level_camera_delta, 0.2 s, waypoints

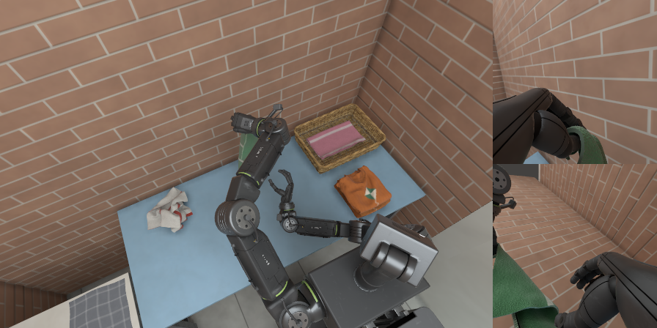R 47 1029 566, -65 -27 71, 73 -50 47, 44, tips 13 11 105, 17 67 106, 3 68 105, -11 68 102, -24 70 92. L -82 766 666, -24 69 68, 93 37 -5, 0, tips 10 -29 105, 18 -39 104, 6 -42 107, -10 -38 102, -24 -40 92. Base. Camera 1328, -6 85 52, 100 7 0

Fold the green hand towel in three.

R500500500500500500501t500500500i501499500l500500500 L500500500t506472488i498513493m498512494r500500500l500499500 B500500500
